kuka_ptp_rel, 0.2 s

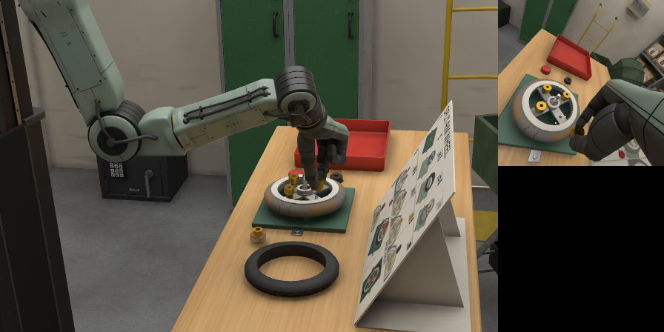R joints -20 11 98 33 -91 -58, 492 282 119, -1 0 -100, 10 100 0, 6, tips 20 38 149, 21 73 150, 8 53 76, -14 51 68. Torso joints 828. Camera 1049 -1080 804, -42 81 -41, 89 45 -5

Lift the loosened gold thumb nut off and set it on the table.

PTP_REL {A1 1.63, A2 -3.81, A3 0.99, A4 -4.41, A5 8.07, A6 8.50}
GRIP(0.0)
